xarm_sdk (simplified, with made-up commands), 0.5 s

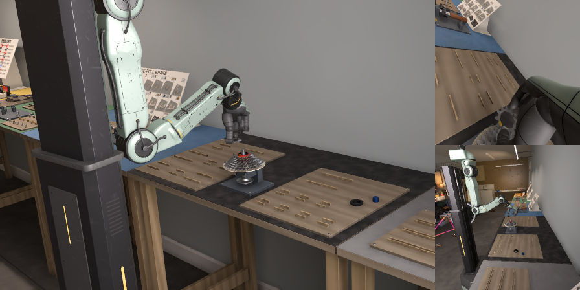R 487 -19 139, -1 2 -100, 90 43 0, 29, tips 22 23 130, 22 89 131, 8 52 80, -13 50 71. Base. Camera -893 -1220 691, 70 65 -29, 66 -75 -8
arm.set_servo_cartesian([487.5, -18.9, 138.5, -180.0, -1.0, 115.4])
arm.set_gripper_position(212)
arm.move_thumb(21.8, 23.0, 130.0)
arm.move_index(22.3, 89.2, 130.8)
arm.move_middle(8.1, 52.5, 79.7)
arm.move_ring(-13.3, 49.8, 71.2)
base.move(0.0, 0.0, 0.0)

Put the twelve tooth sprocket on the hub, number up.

arm.set_servo_cartesian([463.9, -77.9, 130.1, -179.0, -1.2, 119.2])
arm.set_gripper_position(103)
arm.move_thumb(22.0, 26.8, 129.1)
arm.move_index(22.8, 85.1, 129.7)
arm.move_middle(8.1, 52.5, 79.6)
arm.move_ring(-13.3, 49.8, 71.1)
